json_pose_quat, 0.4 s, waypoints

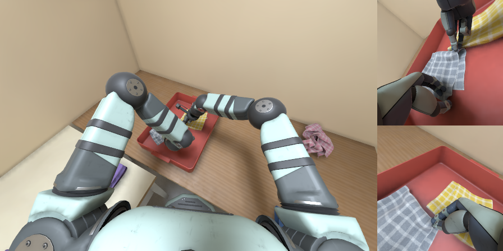R 549 78 34, -32 50 -80, 87 -18 -46, 0, tips 11 36 104, 19 39 104, 5 42 104, -8 37 47. L 437 129 17, 1 0 -100, -80 -60 -1, 19, tips 13 -23 104, 20 -55 105, 5 -55 105, -8 -34 55. Base. Head 5 55. Camera 126 6 638, 57 5 -82, 9 -100 0
{"right": {"position": [0.549, 0.078, 0.034], "rotation": [0.315, -0.768, -0.557, -0.017], "gripper": 0.000, "thumb": [0.011, 0.036, 0.104], "index": [0.019, 0.039, 0.104], "middle": [0.005, 0.042, 0.104], "ring": [-0.008, 0.037, 0.047]}, "left": {"position": [0.437, 0.129, 0.017], "rotation": [0.003, -0.895, 0.447, -0.003], "gripper": 0.019, "thumb": [0.013, -0.023, 0.104], "index": [0.020, -0.055, 0.105], "middle": [0.005, -0.055, 0.105], "ring": [-0.008, -0.034, 0.055]}, "base": [0.000, 0.000, 0.000], "head": [0.088, 0.961]}

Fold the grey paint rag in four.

{"right": {"position": [0.550, 0.078, 0.034], "thumb": [0.015, 0.056, 0.095], "index": [0.016, 0.029, 0.100], "middle": [0.004, 0.035, 0.100], "ring": [-0.008, 0.036, 0.047]}, "left": {"position": [0.438, 0.130, 0.015], "rotation": [0.000, -0.894, 0.448, -0.002], "gripper": 0.008, "thumb": [0.013, -0.030, 0.104], "index": [0.020, -0.048, 0.105], "middle": [0.005, -0.049, 0.105]}}
